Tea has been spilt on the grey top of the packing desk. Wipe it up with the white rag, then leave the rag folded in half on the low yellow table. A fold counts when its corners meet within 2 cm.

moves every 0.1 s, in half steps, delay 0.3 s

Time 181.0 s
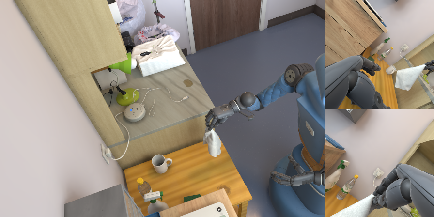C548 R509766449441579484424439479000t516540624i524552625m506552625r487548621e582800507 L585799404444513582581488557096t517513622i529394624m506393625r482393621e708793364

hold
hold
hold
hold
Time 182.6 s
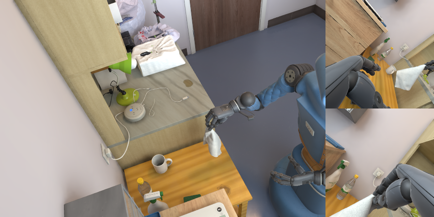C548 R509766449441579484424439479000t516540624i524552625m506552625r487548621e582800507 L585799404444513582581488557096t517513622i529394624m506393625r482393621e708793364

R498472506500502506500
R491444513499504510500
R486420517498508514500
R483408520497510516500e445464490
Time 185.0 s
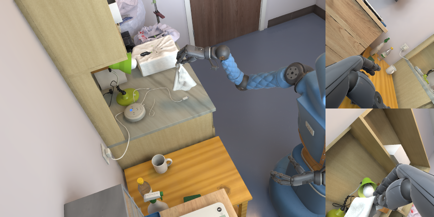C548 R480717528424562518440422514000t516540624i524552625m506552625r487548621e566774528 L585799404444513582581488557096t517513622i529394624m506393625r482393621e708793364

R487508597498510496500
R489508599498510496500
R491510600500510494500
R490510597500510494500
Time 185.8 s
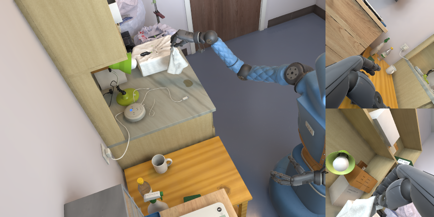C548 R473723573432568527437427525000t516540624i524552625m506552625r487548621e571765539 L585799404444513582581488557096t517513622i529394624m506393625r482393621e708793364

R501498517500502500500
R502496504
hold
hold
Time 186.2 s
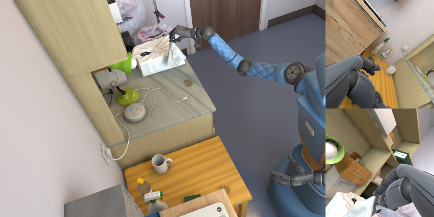C548 R472724584434570529436428528000t516540624i524552625m506552625r487548621e571761542 L585799404444513582581488557096t517513622i529394624m506393625r482393621e708793364

hold
hold
R504496495
hold
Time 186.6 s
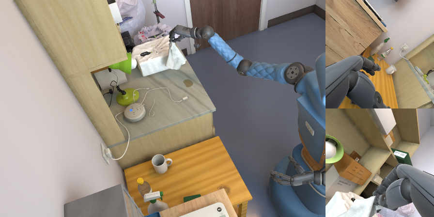C548 R472724584434569530437428528000t516540624i524552625m506552625r487548621e571761542 L585799404444513582581488557096t517513622i529394624m506393625r482393621e708793364

hold
R503494497
hold
hold
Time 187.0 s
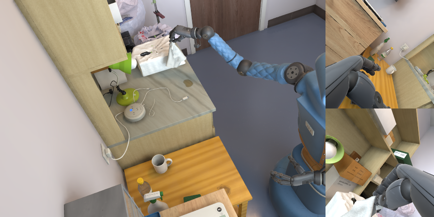C548 R472724584434569530437428528000t516540624i524552625m506552625r487548621e571761541 L585799404444513582581488557096t517513622i529394624m506393625r482393621e708793364

hold
hold
R505500497
R510518485500500497500
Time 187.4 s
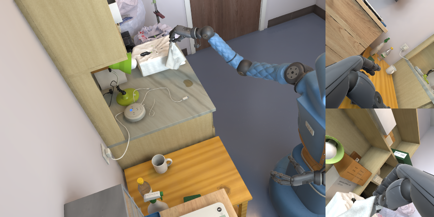C548 R472724584434569530437428528000t516540624i524552625m506552625r487548621e571761541 L585799404444513582581488557096t517513622i529394624m506393625r482393621e708793364

R515540471498500496500
R520554462498498496500
R522558459498498496500
R522560459497498495500
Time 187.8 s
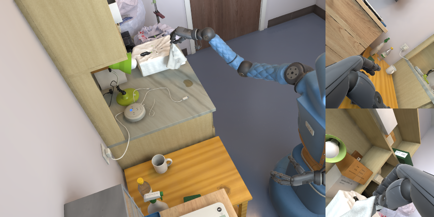C548 R474729581436571529435429529000t516540624i524552625m506552625r487548621e572765540 L585799404444513582581488557096t517513622i529394624m506393625r482393621e708793364

R522560459497498495500
R524560457498498493500
R524560457497496492500
R522556459497496492500
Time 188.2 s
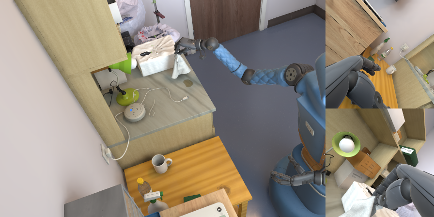C548 R479743571437573527433432529000t516540624i524552625m506552625r487548621e578778536 L585799404444513582581488557096t517513622i529394624m506393625r482393621e708793364

R522554459498496493500
R521552457498494493500
R521550457497492492500
R522548459497492492500
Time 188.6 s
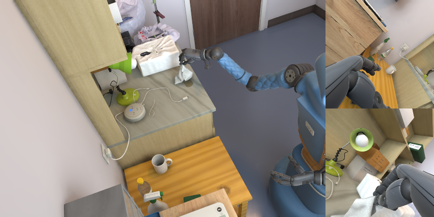C548 R484757562441577524428436528000t516540624i524552625m506552625r487548621e584788531 L585799404444513582581488557096t517513622i529394624m506393625r482393621e708793364

R522548459497492492500
R522548459497492492500
R524546457498490493500
R522538456498490493500
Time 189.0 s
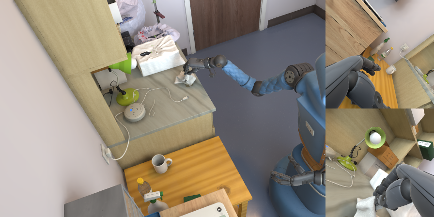C548 R488769553445581519423442525000t516540624i524552625m506552625r487548621e591794527 L585799404444513582581488557096t517513622i529394624m506393625r482393621e708793364

R521528457498490493500
R520516462500490494500
R519508469500490497500
R516504472500490497500
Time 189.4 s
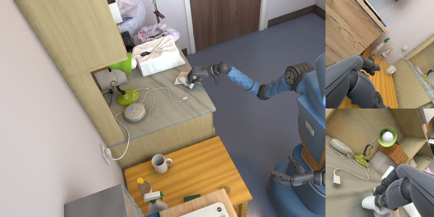C548 R493778543448584513418446520000t516541624i524552625m506552625r487548621e597799524 L585799404444513582581488557096t517513622i529394624m506393625r482393621e708793364

R516502472500492497500
R516500469498492499500
R516498469498490499500
R518496470500490497500
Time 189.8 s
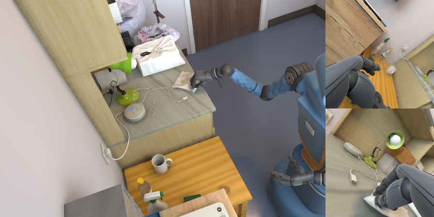C548 R496781537449585510416448514000t516541624i524552625m506552625r487548621e601800523 L585799404444513582581488557096t517513622i529394624m506393625r482393621e708793364

R518496470500490497500
R515496471500490497500m500493497
R515496471498490499500
R518496470498492499500e504506493
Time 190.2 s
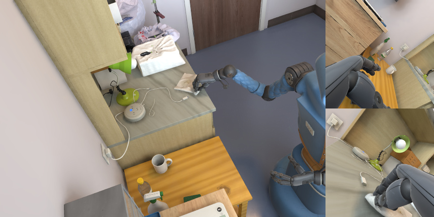C548 R500781530450586506414450508000t516541624i524552625m506552625r487548621e603801523 L585799404444513582581488557096t517513622i529394624m506393625r482393621e708793364

R518498470500492497500
R516496469501490498500
R516496472501490498500
R516496472498490499500
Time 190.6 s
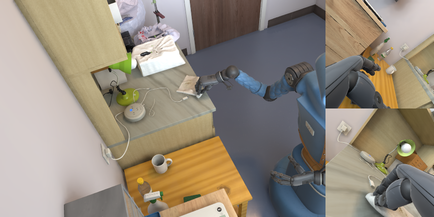C548 R503781523451587502413451503000t516541624i524552625m506552625r487548621e605802523 L585799404444513582581488557096t517513622i529394624m506393625r482393621e708793364

R515496468498490499500
R514496465500490497500
R516496463500488497500
R515494461500484497500
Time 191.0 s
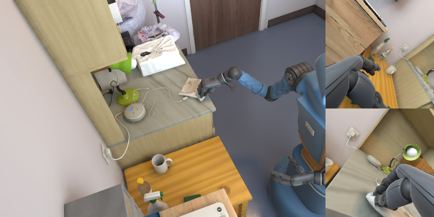C548 R506781516452588498412452496000t515541624i524552625m506552625r487548621e607802523 L585799404444513582581488557096t517513622i529394624m506393625r482393621e708793364

R514494456500484497500
R511492454501484498500
R509490453501482498500
R509490453500480497500
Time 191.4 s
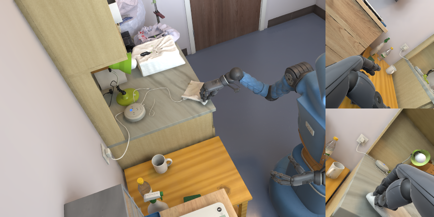C548 R509780508454589493412454486000t515541624i524552625m506552625r487548621e607802524 L585799404444513582581488557096t517513622i529394624m506393625r482393621e708793364

R509492453498482499500e484498497
R508492457498484499500e484500494
R507492464501486498500
R504494480501492498500
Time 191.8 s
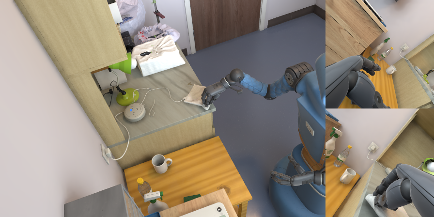C548 R511779497457589487414455474000t515541624i524552625m506552625r487548621e604801524 L585799404444513582581488557096t517513622i529394624m506393625r482393621e708793364

hold
hold
hold
hold
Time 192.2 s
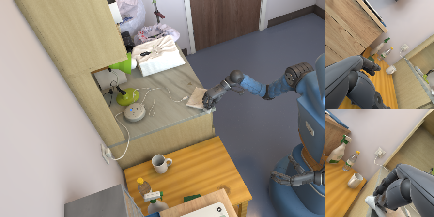C548 R512779492459590485416456468000t515541624i524552625m506552625r487548621e602800524 L585799404444513582581488557096t517513622i529394624m506393625r482393621e708793364

hold
hold
hold
R495476515499506504500
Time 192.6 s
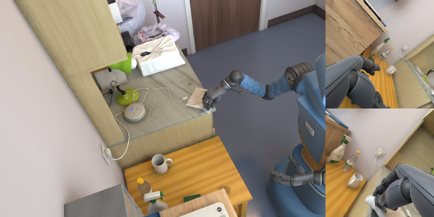C548 R512779492459590485416456468000t515541624i524552625m506552625r487548621e602800524 L585799404444513582581488557096t517513622i529394624m506393625r482393621e708793364

R489454528499514510500
R485434539500520513500
R481424547500524513500
R480418551498526514500
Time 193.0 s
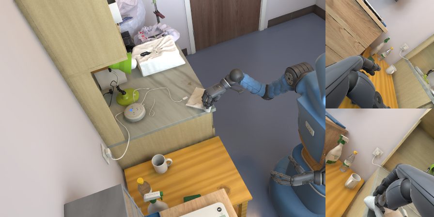C548 R510774495455588487416453473000t515541624i524552625m506552625r487548621e600799525 L585799404444513582581488557096t517513622i529394624m506393625r482393621e708793364

R480416551498528514500
R480418554500528516500
R479420556500528516500e454470508
R476426561500530513500e457468508
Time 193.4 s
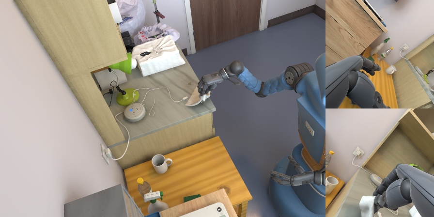C548 R505757507445583495417444490000t515541624i524552625m506552625r487548621e591794528 L585799404444513582581488557096t517513622i529394624m506393625r482393621e708793364

R475434566501530511500
R474442573501532511500
R473450577501532508500
R472458582502532507500
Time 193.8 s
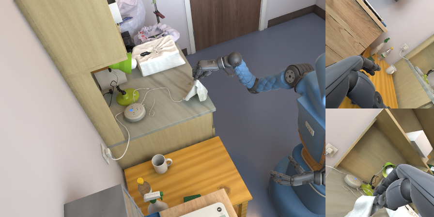C548 R499741521437577509423436508000t515541624i524552625m506552625r487548621e582786531 L585799404444513582581488557096t517513622i529394624m506393625r482393621e708793364

R474466586502534507500
R473474587502534504500
R471480589502532504500
R473482590502532504500
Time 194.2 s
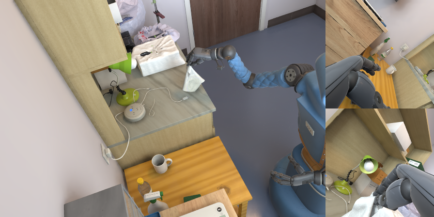C548 R492732540437574525431432526000t515541624i524552625m506552625r487548621e577779534 L585799404444513582581488557096t517513622i529394624m506393625r482393621e708793364

R473484590502534501500
R471484586502532501500
R475486578503528503500
R482488558503522503500
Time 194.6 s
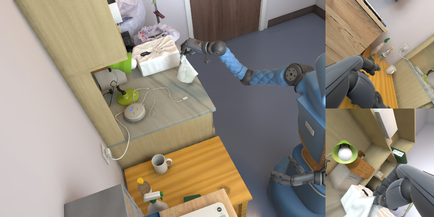C548 R485729561445573541441431542000t516541624i524552625m506552625r487548621e573772536 L585799404444513582581488557096t517513622i529394624m506393625r482393621e708793364

R489490538500514503500
R496492517
R500496503502502501500
hold
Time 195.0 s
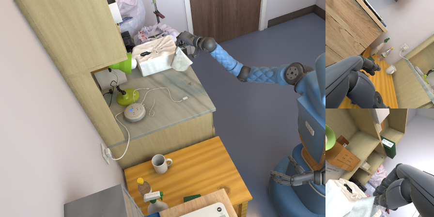C548 R481727576452572550450431551000t516541624i524552625m506552625r487548621e569767536 L585799404444513582581488557096t517513622i529394624m506393625r482393621e708793364

hold
hold
hold
R504494498
